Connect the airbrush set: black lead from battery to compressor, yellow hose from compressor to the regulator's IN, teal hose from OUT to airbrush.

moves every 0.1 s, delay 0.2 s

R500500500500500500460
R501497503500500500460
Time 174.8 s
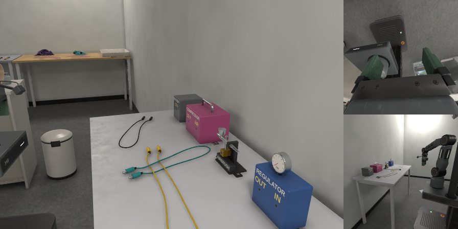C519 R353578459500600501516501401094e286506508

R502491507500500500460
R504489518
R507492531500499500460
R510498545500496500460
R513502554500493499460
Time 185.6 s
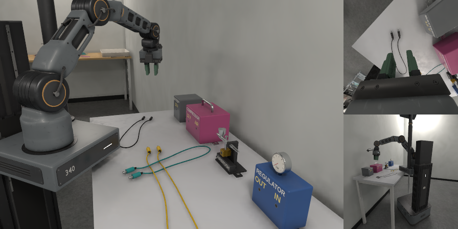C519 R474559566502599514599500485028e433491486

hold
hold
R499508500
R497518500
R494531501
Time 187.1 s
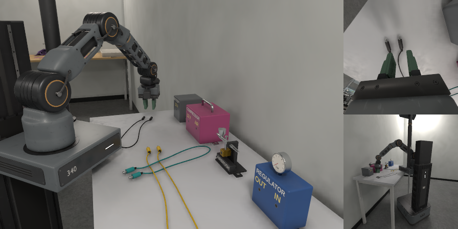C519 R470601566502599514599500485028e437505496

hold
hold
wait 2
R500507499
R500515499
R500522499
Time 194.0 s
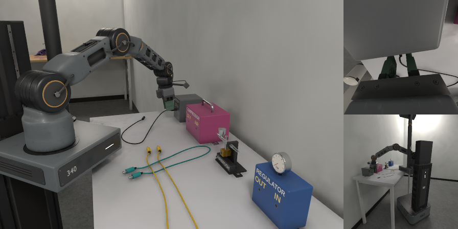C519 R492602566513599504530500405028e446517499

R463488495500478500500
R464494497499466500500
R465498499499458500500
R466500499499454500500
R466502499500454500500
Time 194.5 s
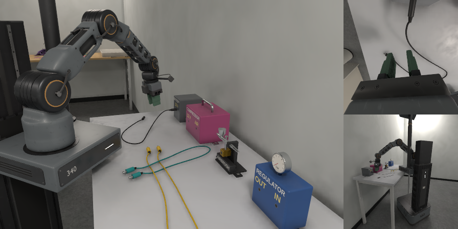C519 R474595563511599509562500422028e437502495

R465504499500458501500
R464505500500465501500
R469508501500479500500
R477510503500492500500
R493513506
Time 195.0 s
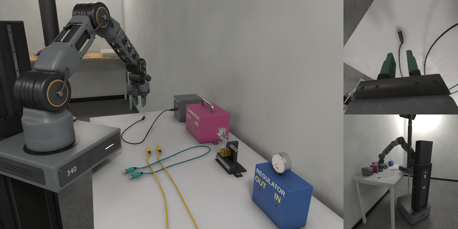C519 R456597563503599514598500482028e430496493

R507515508
R517515507
R519512506500500500500
R515507505
R509504503
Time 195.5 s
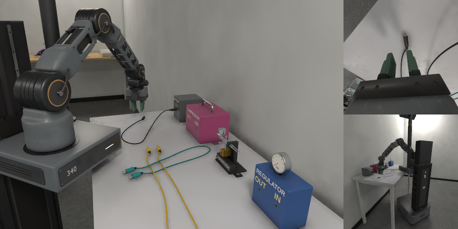C519 R457604566502599514599500485028e430501497

R504501501
R502500500
hold
hold
R500507500
R500515500
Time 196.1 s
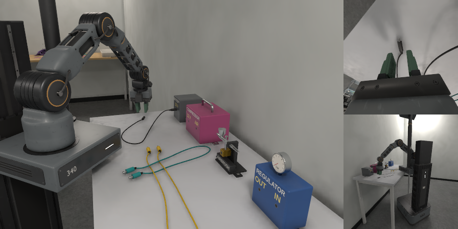C519 R460606567502599514599500485028e433504498

R500522500
R500524499
R500519499
R500512500500500500471
R500505500
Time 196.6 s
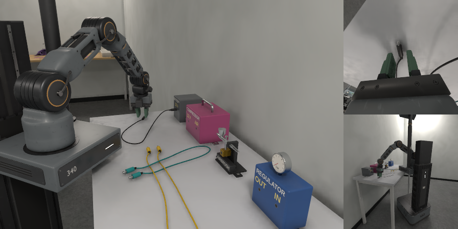C519 R460613567502599514599500485028e434509501

hold
hold
hold
hold
hold
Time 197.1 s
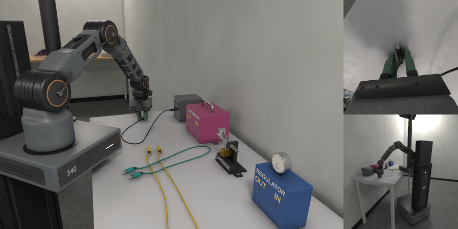C519 R460617567502599514599500485017e434511502

hold
R500498500
R501492500
R501483499
R504471495500503500500
R508463489500509500500
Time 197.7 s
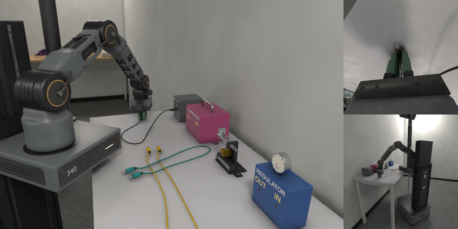C519 R460616567502599514599500485010e434510501

R516465478500518500500
R523473468500526500500
R532486457500534500500
R538495450500539500500
R541501447500541500500
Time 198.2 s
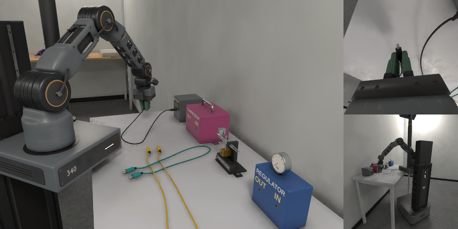C519 R467600559505599513593500462010e434498492

R542504447499540500500
R542507453499536500500
R541509462500531500500
R536511473500520500500
R529510483500509500500
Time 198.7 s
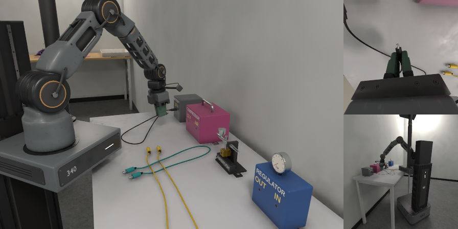C519 R488600533512599507547500412010e443493482

R519507491
R511504496
hold
hold
R500500500
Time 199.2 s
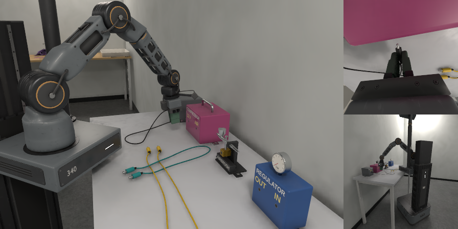C519 R501604525513599505530500405010e450497479

hold
R501500500
R506500498
R511500496
R513500497
R511500500
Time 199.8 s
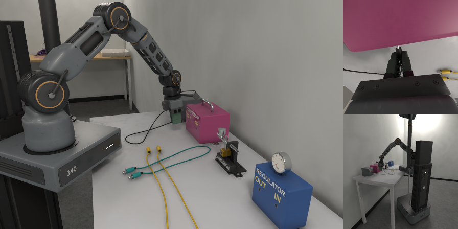C519 R503604525513599504530500405010e451497479

R510500502
R510500502
R510500502
R509500503500500499500
R508500502
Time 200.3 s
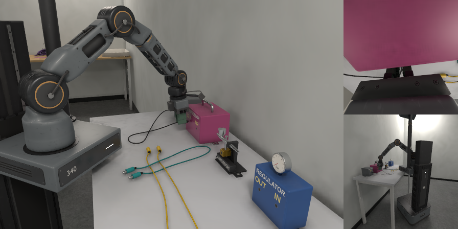C519 R508605525513599504530500405010e454500479

hold
hold
R507500502
R510500503
R511500503
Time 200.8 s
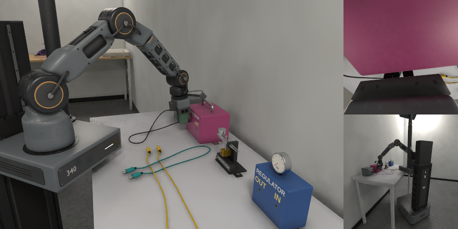C519 R510605525513599504530500405010e454501480

R510500503
R507500502
R503500501
R500500500
R499500499
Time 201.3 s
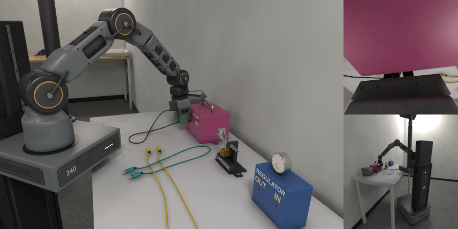C519 R510605525512599504530500405010e455502480

R499500499
R499500499
hold
hold
R498500499500500500510
R498500500500500500507
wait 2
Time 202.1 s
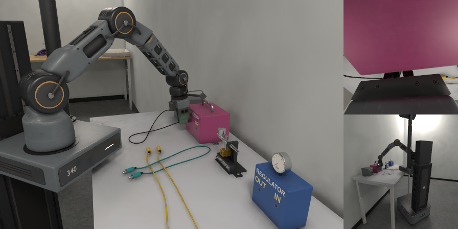C519 R510605525514599505530500405010e454501479

hold
hold
R499496498500500500514
R496489497
R491481490
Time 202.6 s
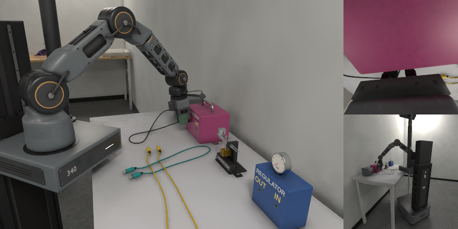C519 R509605525513599504530500405017e454501480

R485476481500499500500
R482478471500490500500
R481485466499476501500
R481493464499465501500
R483497464500460500500
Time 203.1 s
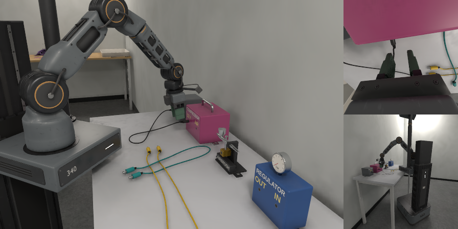C519 R504596518514599505535500406031e448491473

R484500465500459500500
R484501466499458500500
R484502466499458500500
R484502465500458500500
R484507464500457500500
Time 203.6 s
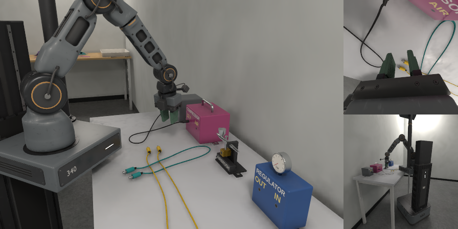C519 R495594500507599512586500450031e443482462

R485513466499458500500
R487519472499466500500
R491523480499480500500
R495521489500492500500
R498515496
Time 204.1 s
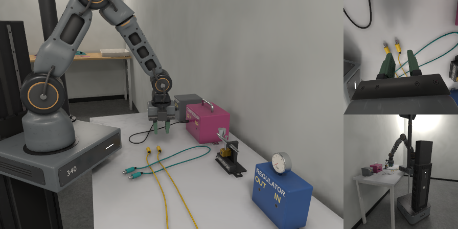C519 R488599482498599514598500518031e444480455

R500508499
hold
hold
hold
R500507501
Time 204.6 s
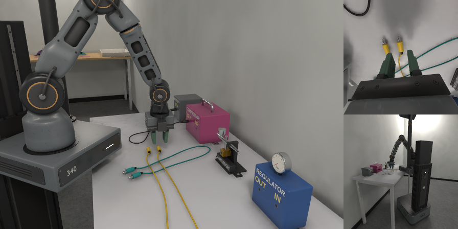C519 R486606479497599514597500525031e448483455

R500515501
R500522501
R500524500
R500519500
R501512500500500500468
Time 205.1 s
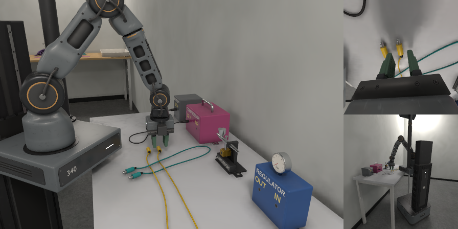C519 R487611480497599514597500525031e452486457

R500505500
hold
hold
hold
hold
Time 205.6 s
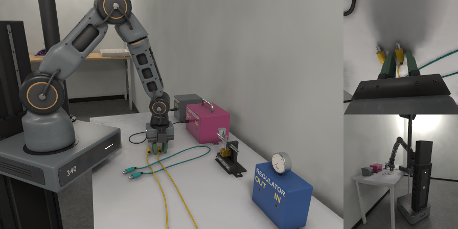C519 R486617480497599514597500525023e456490459

R500499500
R501492500
R501483501500502500500
R502472503500511500500
R504466507500522500500
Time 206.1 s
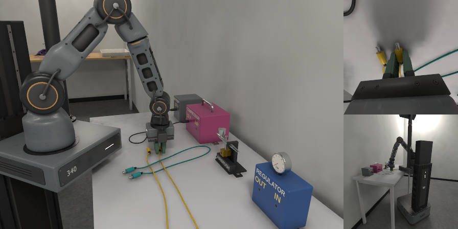C519 R487616480497599514597500525013e455489458

R508468512500534500500
R511476516500542500500
R514486521500545501500
R516495524500544500500
R517501524500543500500
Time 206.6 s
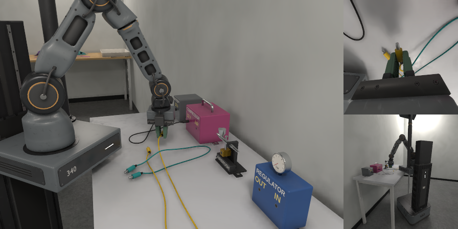C519 R490601484503599513598499480013e445481456

R519504522501543500500
R520506521501544500500
R521508520501542500500
R522508519500530499500
R521508516500517499500
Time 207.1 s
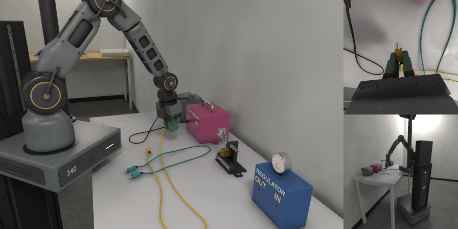C519 R499601496511599508556500417013e448486464

R515506511
R508504506
R503501502
hold
hold
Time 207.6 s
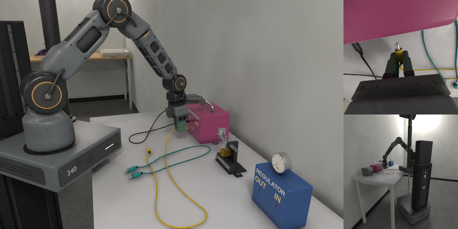C519 R507605504514599504530500405013e453492469

hold
R506500498
R512500496
R514500497500500501500
R512499499
R511499501
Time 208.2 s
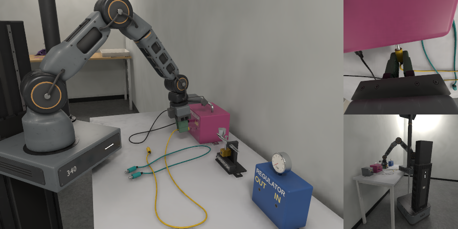C519 R510605503514599504530500405013e454493469

R510500502
R509500503
R509500503
R509499503
hold
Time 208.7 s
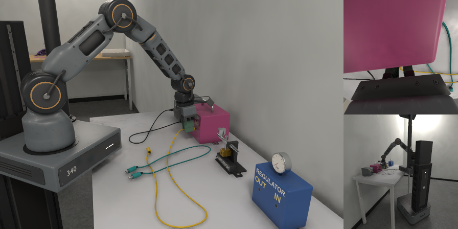C519 R515605503512599504530500405013e457496469

R506500501
hold
R506500501501501498500
R509500502
R512499503
R516499504
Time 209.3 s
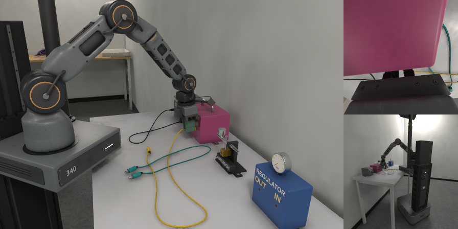C519 R515605504512599504530500405013e458497469

R518500505
R518500505
R513500503
R508499502
R502499500
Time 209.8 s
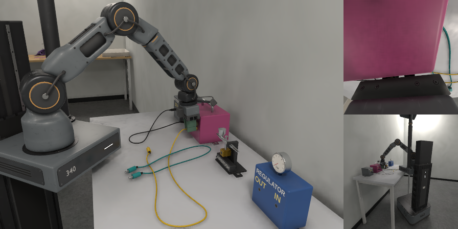C519 R517605504510599503530500405013e459498470

R500499499
R498499498
R498499499
R498499499500500499500
hold
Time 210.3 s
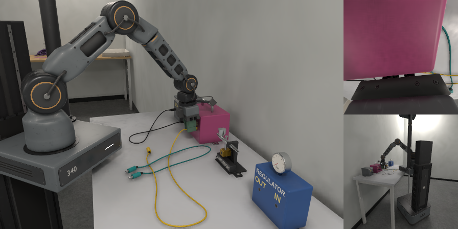C519 R517605504512599504530500405013e458497469

hold
R498499499500500500510
R498499499500500500507
hold
hold
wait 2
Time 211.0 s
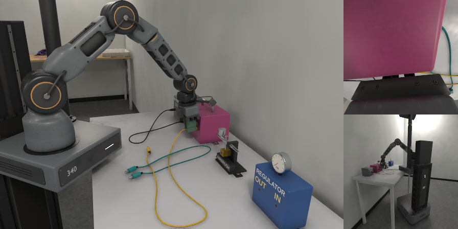C519 R517605504513599504530500405013e458497469

R499499499500500500512
R497493498
R493486496
R485479492
R476477487500497500500
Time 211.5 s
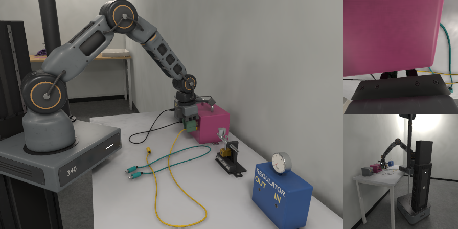C519 R516604504513599504530500405020e457496469

R470481482500484500500
R468488479500471500500
R469494478499462500500
R470498479499459500500
R471500480500457500500
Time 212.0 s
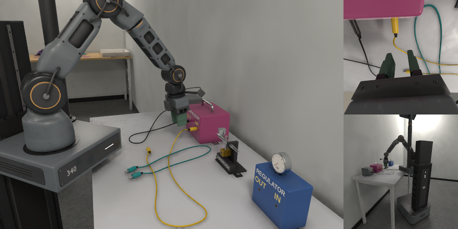C519 R504594496512599507549500413032e447484462

R471501480500457501500
R470503480500456500500
R470506480500456500500
R471511480499457500500
R473517481499461500500
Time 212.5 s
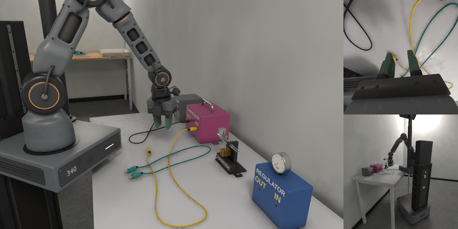C519 R490594486505599513593500463032e440478455

R480521486500473501500
R489522492500487501500
R496517496
R498510499
hold
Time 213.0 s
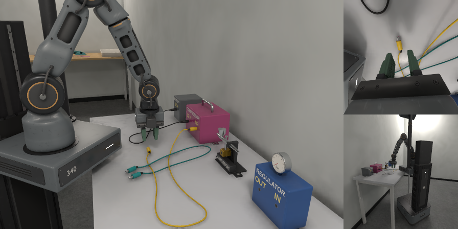C519 R477603477496599514597500525032e442479453

R500501500
hold
hold
R500507500
R500515500
R501522500
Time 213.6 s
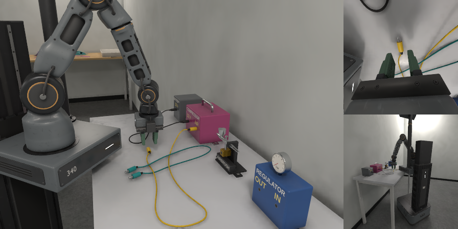C519 R477606477496599513597500525032e444480454

R501524500
R500520500
R500512500500500499468
R500505500
hold
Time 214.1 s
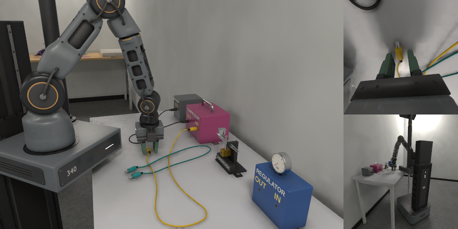C519 R477616477496599513597500525032e452486458

hold
hold
hold
R501499500
R501493500
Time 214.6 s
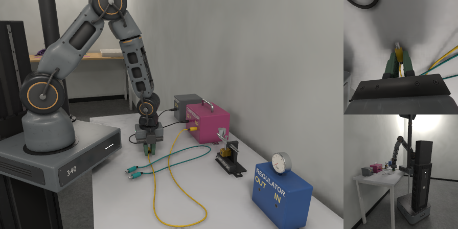C519 R477617477497599513597500525013e453487458

R501483499
R502471494500502500500
R506463488500504501500
R514465477500508501500
R521473467500514500500
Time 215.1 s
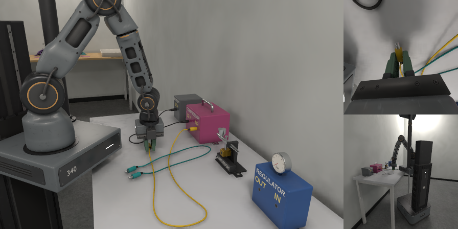C519 R477612476497599513597499525013e448483455

R528485455500521500500
R533494447499526500500
R536500443499528500500
R536502442499529500500
R536502442500529500500
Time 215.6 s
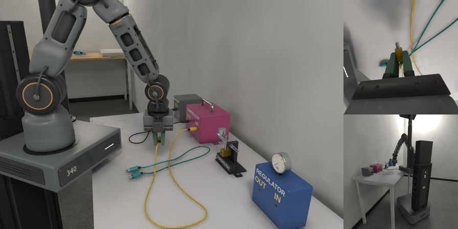C519 R488598461500599515600500501013e443478443

R536502442500529500500
R536502442499529500500
R536501442499529500500
R537501442499529499500
R537502442499529499500
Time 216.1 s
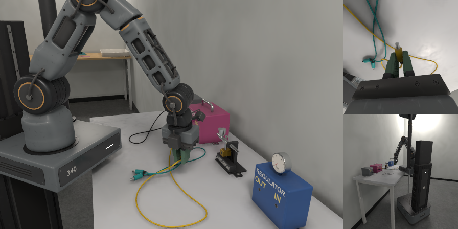C519 R509599428507599512585501447013e452484430

R537503442499529500500
R537503443500528500500
R539505448500524499500
R540508455499519499500
R537511467499512500500
